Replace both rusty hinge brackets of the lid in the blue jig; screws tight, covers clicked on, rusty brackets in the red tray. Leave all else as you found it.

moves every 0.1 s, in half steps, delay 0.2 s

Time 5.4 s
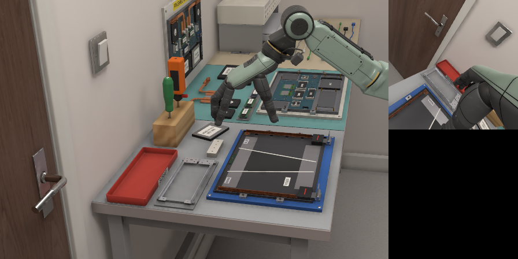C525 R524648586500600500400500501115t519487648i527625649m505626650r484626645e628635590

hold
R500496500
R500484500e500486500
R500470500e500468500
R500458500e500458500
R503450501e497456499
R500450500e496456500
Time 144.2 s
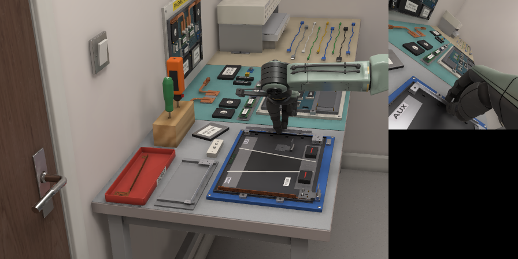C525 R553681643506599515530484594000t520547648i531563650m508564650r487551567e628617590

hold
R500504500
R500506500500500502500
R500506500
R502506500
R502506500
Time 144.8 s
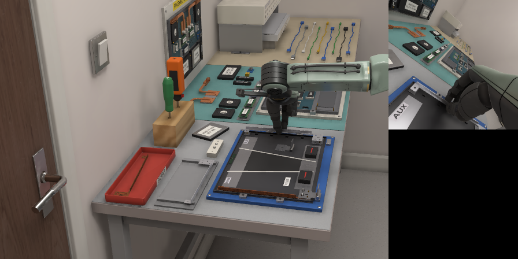C525 R553682643506599515531484594000t520547648i531563650m508564650r487551567e628617590

R500506500t502510497i498495498m500494497
hold
hold
hold
hold
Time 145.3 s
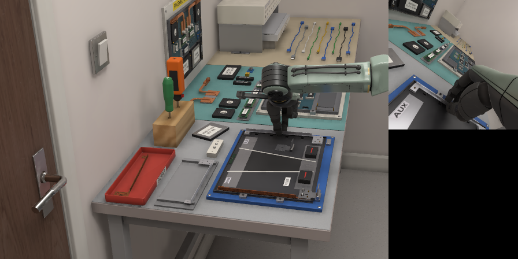C525 R553683643506599515531484594000t520547648i530563650m508564650r487551567e628617590

Rt501508498i499496499m500496498
R500502500t500503499i500499499m500499499
Rt500499500i500501500m500501500
R500500500
Rt500499500i500501500m500501500
Rt500499500i500501500m500501500
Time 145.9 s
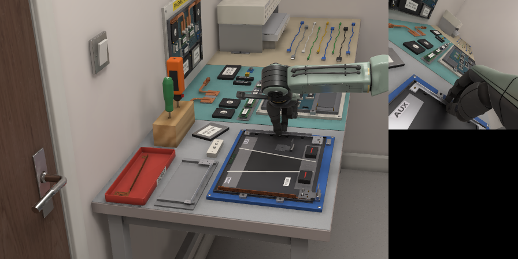C525 R553684643506599515531484594000t519545649i531564650m508565650r487551567e628617590

Rt500497500i500503500m500503500
Rt500494500i500507500m500506500r500499504
Rt500496500i500507500m500506500r500497507
Rr500498509
Rr500499507
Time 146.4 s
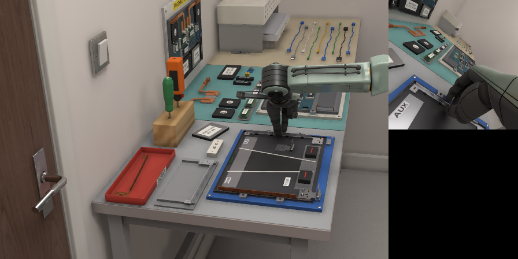C525 R553683643506599515531484594011t519540649i530570650m508570650r487550571e628617590

Rr500500505
Rr500500503
hold
Rr500500501
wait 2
R500490500
R502478500
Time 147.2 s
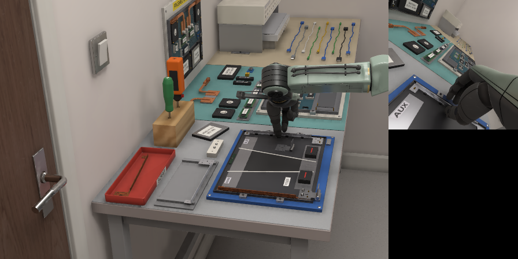C525 R553683643506599515531484594013t519540649i531572650m508572650r487549579e628617590

R503466495
R505458493500498500500
R505470493497486505500
R507488495493472509500
R510496496493466509500
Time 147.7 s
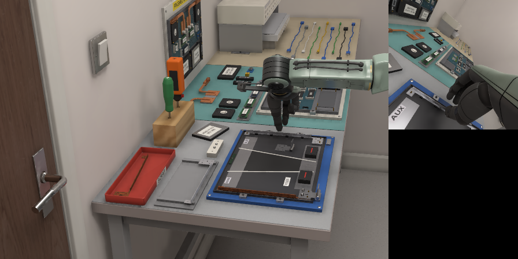C525 R553676642505599514529485595013t519540649i531572650m508572650r487549579e632618589

R510496496494466511500
R507498495494468511500
R507498493494466511500
R509498493492466511500
R511500494492468511500
